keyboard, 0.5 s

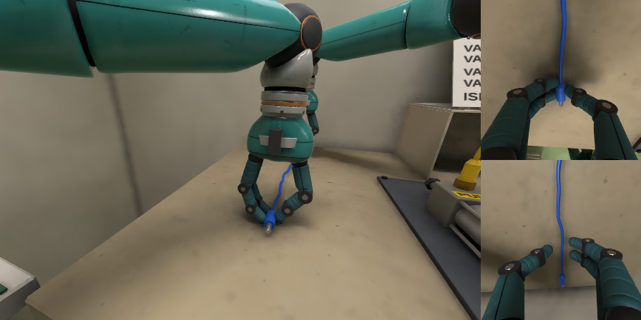R 164 144 558, -1 100 7, -94 -4 34, 24, tips 0 -21 145, 12 20 146, -12 20 147. L 49 178 254, -4 100 -5, 94 2 -35, 8, tips 0 13 145, 12 -11 146, -12 -13 146. Base. Head -25 20. Camera 197, 0 34 94, 100 0 0

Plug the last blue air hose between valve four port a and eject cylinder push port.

L> a22 r7 s60 x8 thumb 0 2 1 index 0 0 1 middle 0 -1 1
